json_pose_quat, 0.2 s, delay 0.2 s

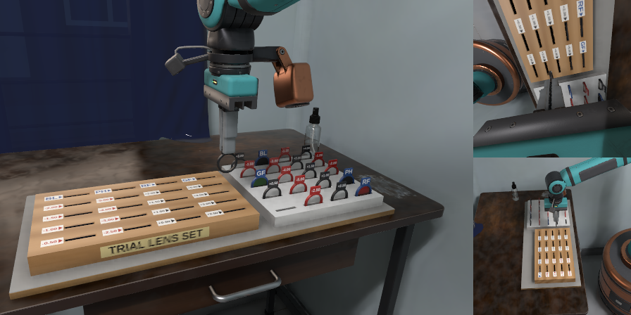R 608 89 139, 0 -1 -100, 100 1 0, 2. Camera 68 317 338, 85 -39 -35, -40 -92 4
{"arm": {"position": [0.608, 0.089, 0.139], "rotation": [0.002, 0.703, 0.711, -0.004], "gripper": 0.002}}

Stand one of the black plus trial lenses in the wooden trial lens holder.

{"arm": {"position": [0.655, 0.161, 0.135], "rotation": [0.000, 0.703, 0.711, 0.000], "gripper": 0.000}}
